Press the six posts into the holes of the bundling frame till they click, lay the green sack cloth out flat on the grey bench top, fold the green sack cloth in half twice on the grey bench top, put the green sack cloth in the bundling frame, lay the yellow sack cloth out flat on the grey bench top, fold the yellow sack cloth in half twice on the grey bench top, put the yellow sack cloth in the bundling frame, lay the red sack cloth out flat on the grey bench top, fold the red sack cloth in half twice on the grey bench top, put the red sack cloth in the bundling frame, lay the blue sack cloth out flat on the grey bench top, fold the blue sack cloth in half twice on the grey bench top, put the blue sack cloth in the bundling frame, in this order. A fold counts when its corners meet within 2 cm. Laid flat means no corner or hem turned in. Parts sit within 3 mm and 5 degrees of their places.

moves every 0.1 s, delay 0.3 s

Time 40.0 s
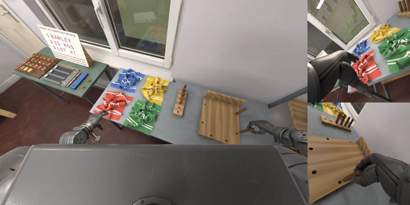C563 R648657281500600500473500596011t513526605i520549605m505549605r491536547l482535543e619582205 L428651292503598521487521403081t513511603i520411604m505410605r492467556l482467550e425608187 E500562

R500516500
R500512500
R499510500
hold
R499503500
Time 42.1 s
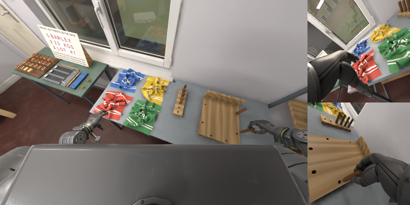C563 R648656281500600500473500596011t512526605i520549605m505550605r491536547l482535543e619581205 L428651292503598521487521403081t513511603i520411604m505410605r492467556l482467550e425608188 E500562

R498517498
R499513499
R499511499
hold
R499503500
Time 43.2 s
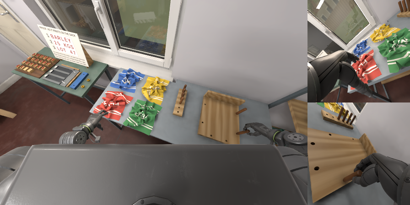C563 R648665280500600500473500596011t512526605i520549605m505550605r491536547l482535543e617587207 L428651292503598521487521403081t513511603i520411604m505410605r492467556l482467550e425608188 E500562

hold
hold
Rt502511497i499492497m500497499
Rt501504499i500497499m500499500
Rt500499500i500501500m500501500
Rt500499500i499502500m500501500
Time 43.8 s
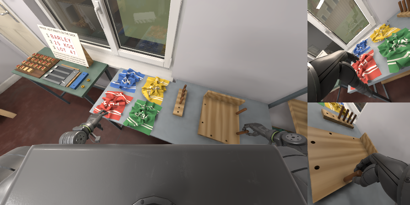C563 R648667280500600500473500596011t512526605i520549605m505550605r491536547l482535543e617588208 L428651292503598521487521403081t513511603i520411604m505410605r492467556l482467550e425608187 E500562

Rt500498500i499502500m500502500
Rt500498500i500502500m500503500
Rt500495500i500506500m500507500r500499501l500500501
Rt501492500i500510500m500510500r501498503l500500502
Rt501494500i500509500r500499505l500499503
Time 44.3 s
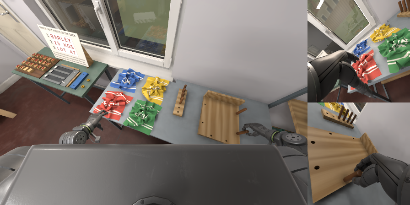C563 R648667280500600500473500596016t512523605i520551605m505552606r491536547l482535543e617588208 L428651292503598521487521403081t513511603i520411604m505410605r492467556l482467550e425608188 E500562

Rl501498505
Rr500500502
Rr500500502l500500502
R500497500l500500501
R500487500r500500502l500500501
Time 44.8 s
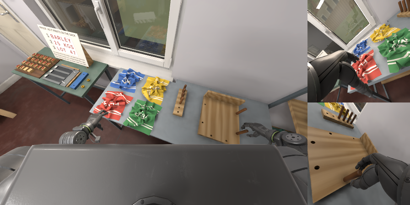C563 R648667280500600500473500596033t513516605i520562605m505562606r491534552l482534547e617588208 L428651292503598521487521403081t513511603i520411604m505410605r492467556l482467550e425608188 E500562

R497474502l501499502
R486465508500499500500r500500502l500500501
R472464517l500500501e503483488
R458474527500497500500e498497494
R448486534500497500500e499505504
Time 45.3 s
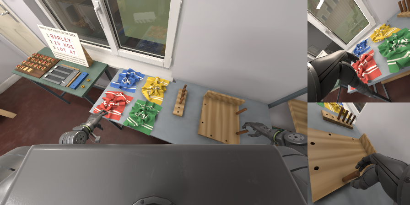C563 R648662281500600500474500596034t513516605i520562605m505562606r492534554l482533550e618584205 L428651292503598521487521403081t513511603i520411604m505410605r492467556l482467550e425608187 E500562

R442494539500496500500
R439498540500496501500
R439499541501496501500
R439499540501496501500
R438499540
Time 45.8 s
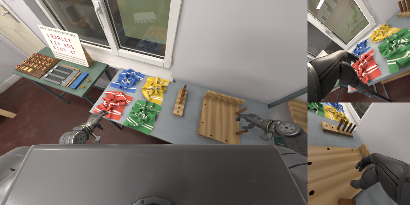C563 R632654291500600500470501596034t513516605i520562605m505562606r491534555l482533550e619584205 L428651292503598521487521403081t513511603i520411604m505410605r492467556l482467550e426608188 E500562

R438498540500496500500
R438499540500496500500
R439499540501496500500
R439499540501497501500
R438499540501496501500
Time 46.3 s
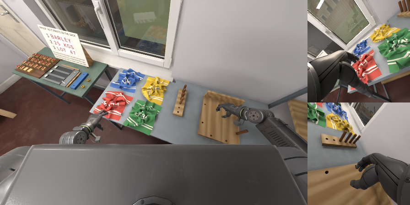C563 R604654310500600499465501594034t513516605i520562605m505562606r491534555l482533550e621589221 L428651292503598521487521403081t513511603i520411604m505410605r492467556l482467550e426608187 E500562

R438498541
R438498541500496500500e463537544
R440499539500496500500
R443499537501496500500
R451499531501497500500
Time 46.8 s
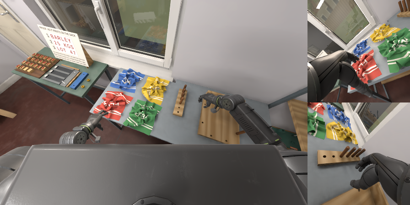C563 R579654326500600500460500592034t513516605i520562605m505562606r491534555l482533550e610604238 L428651292503598521487521403081t513511603i520411604m505410605r492467556l482467550e426608187 E500562

R462498524501498500500
R476498514
R489499506
hold
hold
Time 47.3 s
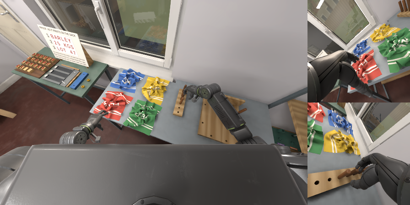C563 R558654340500600500457500590034t513516605i520562605m505562606r491534555l482533550e597613252 L428652292503598521487521403081t513511603i520411604m505410605r492467556l482467550e426608187 E500562

R500499499500499500500
hold
hold
hold
hold
